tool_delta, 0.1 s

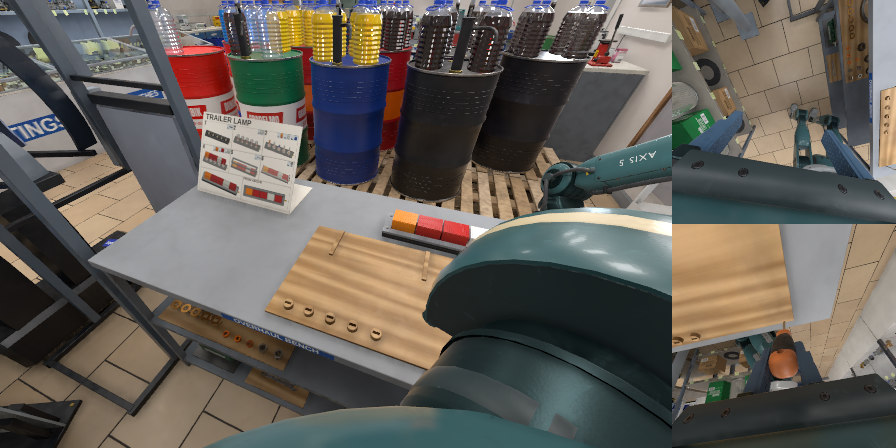R 365 412 286, -19 83 -53, 94 0 -34, 31. L -515 120 -33, 1 100 1, 77 -1 64, 110. Base. Head -40 40. Camera 583, 0 65 76, 100 0 0

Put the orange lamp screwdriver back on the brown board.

R503506513499499499491 L500500500 B500500500 E500500
